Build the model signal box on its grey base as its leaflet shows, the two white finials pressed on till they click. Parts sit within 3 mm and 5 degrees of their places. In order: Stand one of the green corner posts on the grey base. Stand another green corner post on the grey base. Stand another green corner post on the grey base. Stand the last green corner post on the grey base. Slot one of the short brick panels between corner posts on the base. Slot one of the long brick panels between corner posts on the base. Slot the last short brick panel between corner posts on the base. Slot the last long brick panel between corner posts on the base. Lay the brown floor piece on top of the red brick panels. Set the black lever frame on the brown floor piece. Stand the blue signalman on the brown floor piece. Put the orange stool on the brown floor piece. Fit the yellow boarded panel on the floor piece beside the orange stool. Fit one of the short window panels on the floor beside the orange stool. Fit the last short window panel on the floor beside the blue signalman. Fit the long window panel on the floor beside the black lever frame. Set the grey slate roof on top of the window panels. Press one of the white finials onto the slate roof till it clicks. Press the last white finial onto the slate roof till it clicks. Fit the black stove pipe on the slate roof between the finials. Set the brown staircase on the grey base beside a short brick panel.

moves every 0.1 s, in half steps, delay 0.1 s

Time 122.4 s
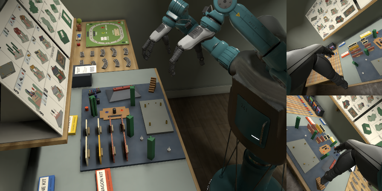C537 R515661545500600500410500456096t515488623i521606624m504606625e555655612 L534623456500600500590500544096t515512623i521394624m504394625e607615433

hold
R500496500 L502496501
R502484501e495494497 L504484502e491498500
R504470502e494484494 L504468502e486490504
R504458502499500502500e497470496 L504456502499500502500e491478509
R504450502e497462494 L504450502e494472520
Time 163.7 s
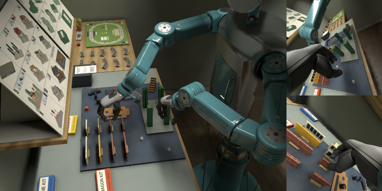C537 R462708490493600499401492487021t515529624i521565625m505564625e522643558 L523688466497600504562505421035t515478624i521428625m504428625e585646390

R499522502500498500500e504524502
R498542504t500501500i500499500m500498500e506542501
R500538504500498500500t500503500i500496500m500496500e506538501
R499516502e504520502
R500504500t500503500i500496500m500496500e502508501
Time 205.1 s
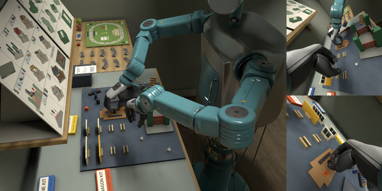C537 R464718519495600498408495460014t516531624i521563625m504558625e508656599 L491688462496600504562506422025t515473624i522433625m505433626e558630391

R500496500m500494500
R502474501500498500500t500498500i500495500m500500499
R503446499500496500500i500493499
R510416498500490500500t500506499i500496499m501498499
R519400499500482500500t501513497i500495498m501495499e496442525
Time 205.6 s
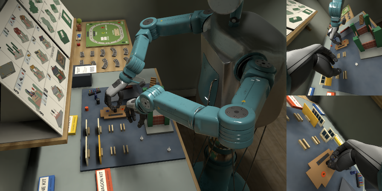C537 R465710518495600498409495458010t515531624i521556625m504555625e507651601 L491688462496600504562506422025t515473624i522433625m505433626e558630391

R530404498500472500500t501518495i499493497m501493498e499442527
R538420497501464498500t500502501i500497501m500498501e504452527
R541438495499462497500t499499502e507462526
R541452495498462499500t500499502i500498501
R540464496500460500500t500503500
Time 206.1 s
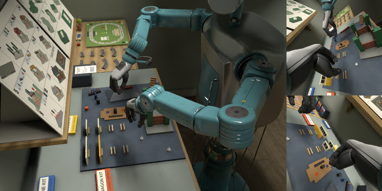C537 R473690518496600497422495437000t515540624i521553626m504551625e508640607 L491688462496600505562506422025t515473624i522433625m505433626e558630391

R540470496500460500500t501507498i500494498m500497499
R541474495501462498500t501512495i499490496m500495497
R541480495501462498500m500496498
R541484495500460500500t501503499i500497499m500500499
R540488496500460500500i500497499
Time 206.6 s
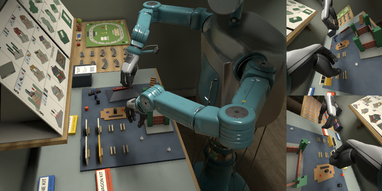C537 R484682516497600496449495414000t514542624i521551625m504549625e510636611 L491688462496600505562506422025t515473624i522433625m505433626e558630391

R540490496499462497500t501502499i500498499
R540492496501462498500
R541496495500460500500m500499500
R541500495500460500500
R541502495500462500500e497502494
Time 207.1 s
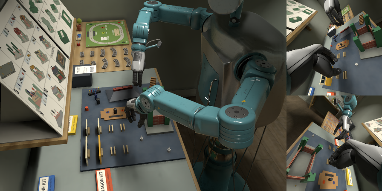C537 R495680515499600495483495402000t515541624i521551625m504550624e511636612 L491688462496600504562506422025t515473624i522433625m505433626e558630391

R541502495500462500500e496502491
R541504495501460498500e495508488
R540508496501460498500e494512486
R540514496500462500500e494516486
R539520495500464500500e492518485
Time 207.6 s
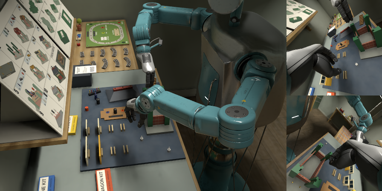C537 R507681514501600495522495403000t515541624i521551625m504549625e509638609 L491688462496600504562506422025t515473624i522433625m505433626e558630391

R530524495501472498500e494518486
R517526498501482498500e497516489
R509518500
R503508499500498500500
R500500500
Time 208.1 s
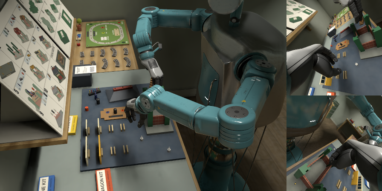C537 R513686513503600496540495408000t515541624i521551625m504549625e508642607 L491688462496600504562506422025t515473624i522433625m505433626e558630391

hold
hold
R483496502500508500500
R464494504500516500500t500502499
R443504506500526500500t500497500i501503500m500505500
R430518508499532502500t500489501i501512501m500513501
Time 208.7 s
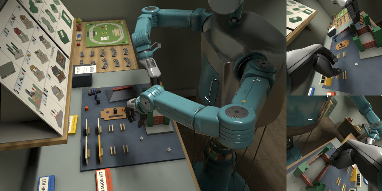C537 R509686514502600496534495406000t515541624i521551625m504549625e509641608 L491688462496600504562506422025t515473624i522433625m505433626e558630391

R425530510499536502500t500484501i501519501m500518501
R423534509500538500500t500486500i500516500m500516500e503506506
R421538508500538500500t500491500m500509500e503508504
R421540508499538502500t501497500i499502499e501510498
R423544509499536502500
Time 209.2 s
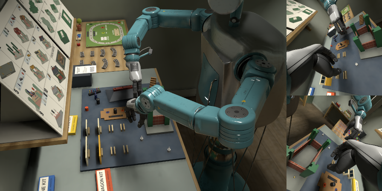C537 R487694516501600495499495400029t515525624i522569625m504569625e510644609 L491688462496600504562506422025t515473624i522433625m505433626e558630391

R423548509500536500500
R423554509502538501500
R427556509501536503500
R449554507499524502500
R471546503499514502500
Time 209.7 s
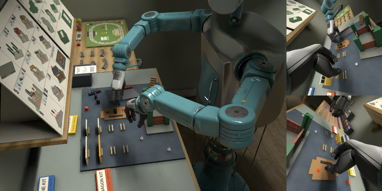C537 R469706518499600495470495405030t515524624i521569625m504569625e509649606 L491688462496600504562506422025t515473624i522433625m505433626e558630391

R487526500
R496508500
hold
hold
hold
R502520501500502500500
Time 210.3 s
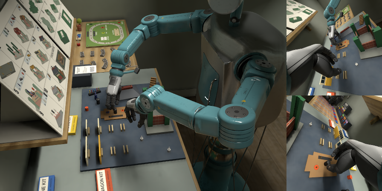C537 R465712519498600495464495407029t515524624i521569625m504569625e509652604 L491688462496600504562506422025t515473624i522433625m505433626e558630391

R502538501t500503500i500498500m500497500e500512496
R503532499t500506500i500496500m500495500
R500514500m500495500
R500504500t500505500i500496500m500495500
Rt500504500i500496500m500495500
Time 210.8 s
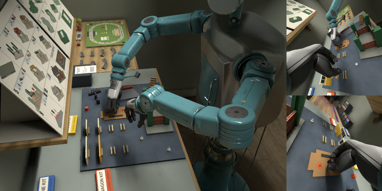C537 R465718519498600495463495407021t515529624i521566625m504565625e509654604 L491688462496600504562506422025t515473624i522433625m505433626e558630391

Rt500504500i500496500m500495500
Rt500504500i500496500m500495500
Rt499504500i500496500m500495500
Rt499504500i500496500m500495500
Rt500503499i500499499m500499499
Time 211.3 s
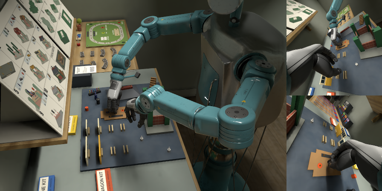C537 R465718519498600495463494407010t515534625i521560626m504557626e509654604 L491688462496600504562506422025t515473624i522433625m505433626e558630391

R500496500t501509497i500495498m500498498
R502474501t502514495i499492497m500496497
R503446499500498500500t502515495i499491497
R510416498500490500500t501514495i499490497m501494498
R519400499501482498500
R529402497500472500500
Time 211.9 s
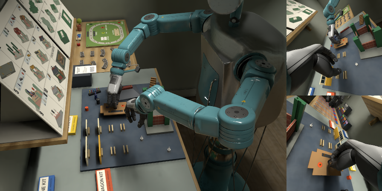C537 R466708519498600495466495406007t516536624i521560625m504557625e509649606 L491688462496600504562506422025t515473624i522433625m505433626e558630391

R537418495500464500500e497464505
R540438494500460500500
R540452494501460498500
R539464495501462498500
R539468495498462499500
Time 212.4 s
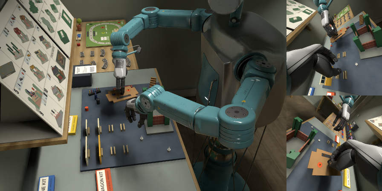C537 R476688518499600495497495400007t516536624i521560625m504557625e508642607 L491688462496600504562506422025t515473624i522433625m505433626e558630391

R540474496498462499500
R540480496501460498500
R540484494501460498500
R540488494501462498500
R541490495500462500500e493494483
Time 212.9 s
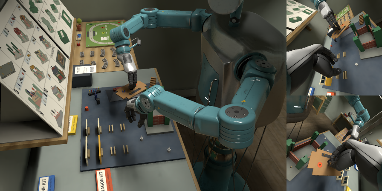C537 R486682516501600495532495405007t516536624i521560625m504557625e507641603 L491688462496600504562506422025t515473624i522433625m505433626e558630391

R540492496500462500500
R539496495500462500500
R540498494501460498500
R540500494501460498500
R540502494500462500500
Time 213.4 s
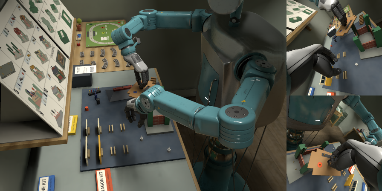C537 R498680515504600496566495425007t516536624i521560625m504557625e505642596 L491688462496600504562506422025t515473624i522433625m505433626e558630391

R540506496500462500500
R540508496500462500500
R539512495500462500500e494502472
R537518495501464498500
R530524495501472498500
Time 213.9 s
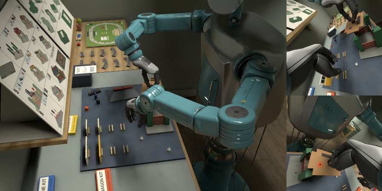C537 R507682514504600497586495449007t516536624i521560625m504557625e503643591 L491688462496600504562506422025t515473624i522433625m505433626e558630391

R519526499500482500500
R507516499
R503506499500498500500
hold
R500500500
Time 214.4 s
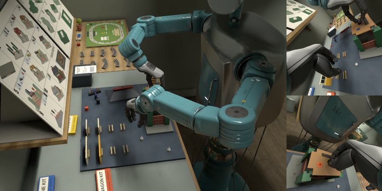C537 R512687513505600498593495463007t516536624i521560625m504557625e503646587 L491688462496600504562506422025t515473624i522433625m505433626e558630391

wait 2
R500500500500496500500
R498502499499494497500
R498502499499492497500
R498502499498492499500
R500508500498496499500
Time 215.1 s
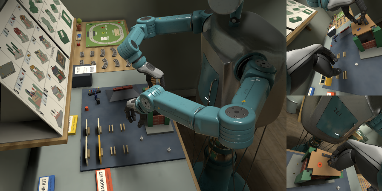C537 R512687513506600498594493467007t516536624i521560625m504557625e503646586 L491688462496600504562506422025t515473624i522433625m505433626e558630391

R500514500
R500518500
R500516500
R500510500
hold
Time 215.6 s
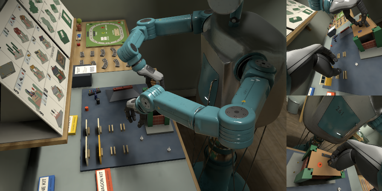C537 R512691513507600497594492468007t516536624i521560625m504557625e503649586 L491688462496600504562506422025t515473624i522433625m505433626e558630391

hold
hold
hold
R500516500
R500534500
R500546500e504516500
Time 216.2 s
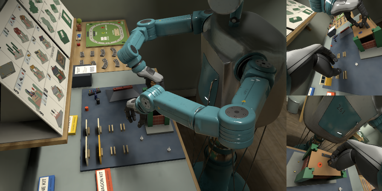C537 R512693513507600497594493468007t516536624i521560625m504557625e504649586 L491688462496600504562506422025t515473624i522433625m505433626e558630391

R500548500
R500538500
R500526500
R500512500
hold
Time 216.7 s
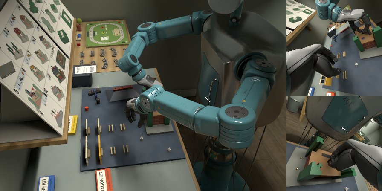C537 R512703513507600497594492468007t516536624i521560625m504557625e505654586 L491688462496600504562506422025t515473624i522433625m505433626e558630391

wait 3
Rt500507498i500495498m500497499
R500500500t500501500i500499500m500499500
Rt500499500i500501500m500501500
Rt500499500i500502500m500502500
Rt500498500i500502500m500503500
R500496500t500497500i500503500m500503500
R500478500t500492500i500507500m500510500
R497456501500502500500i500506500m500508500
R487438507503512499500t499495500i500503500
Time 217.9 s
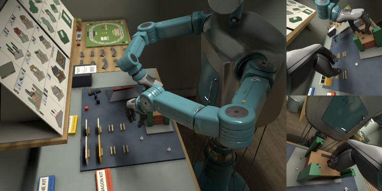C537 R512701513507600497594493468017t516531624i521565625m504562625e504653586 L491688462496600504562506422025t515473624i522433625m505433626e558630391

R476432515504520500500
R464444522505530498500e498464533
R456464527506536497500t500498500i500501500m500502500e501472537
R454480528506538497500t500492500i500507500m500507500e505482537
R454488528506538497500t500487500i500513500m500513500
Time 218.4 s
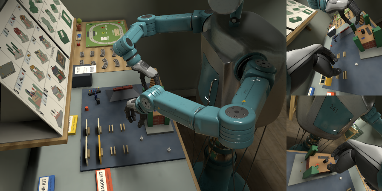C537 R505687517508600500586493449027t515526624i521568625m504568626e504645592 L491688462496600504562506422025t515473624i522433625m505433626e558630391

R454492528506538497500t500483500i500517500m500516500
R454496528506538497500t500482500i500518500m500518500
R452500527506538497500t500485500i500514500m500514500
R454504528506538497500
R454506528505538496500
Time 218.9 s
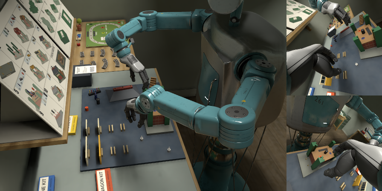C537 R492685525511599502563494422071t515505625i521590626m504590626e506643600 L491688462496600504562506422025t515473624i522433625m505433626e558630391

R454506528505538496500
R454508528504538493500
R454510528504538493500e506494519
R454512528503538495500
R454512528503538495500
